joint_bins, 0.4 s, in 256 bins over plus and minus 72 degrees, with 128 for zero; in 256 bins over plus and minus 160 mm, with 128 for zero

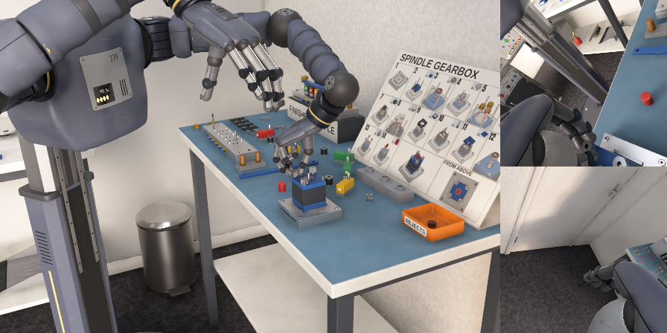R joints 99 43 -67 103 -109 97 -126, 560 -182 383, 0 0 -100, 100 0 0, 96, tips 15 -12 123, 21 106 124, 4 106 125, -13 107 122, -28 104 102. L joints 93 35 -109 82 126 -93 -126, 467 191 107, 0 -1 -100, 98 22 0, 6, tips 15 -35 125, 24 -57 125, 6 -57 125, -10 -43 56, -22 -42 51. Torso joints 745. Base. Camera 939 -807 575, -47 80 -38, 87 49 -5

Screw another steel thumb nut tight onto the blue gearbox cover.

128 128 128 128 128 128 128 255 128 128 128 128 128 128 128 128 128 128 128 128 128 128 128 132 115 123 136 103 111 77 0 128 128 128 128 128 128 128 128 128 128 128 128 128 128 128 128 128 128 128
